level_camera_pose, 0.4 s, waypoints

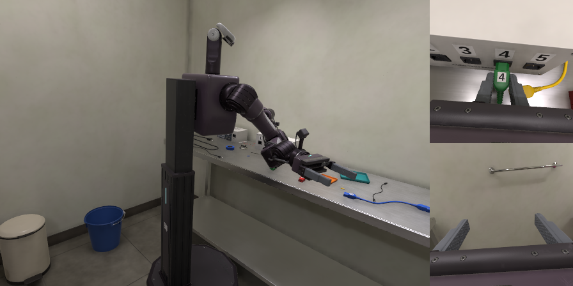R 357 250 634, 52 7 -85, -85 -2 -52, 110. L 450 442 1620, 45 76 47, 72 0 -70, 25. Base. Camera 506, 1 26 97, 100 -6 0
R589563409552507415415498448110 L613611655545576547572500430025 B500500500

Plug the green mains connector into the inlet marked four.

L614611656545576546571500430000
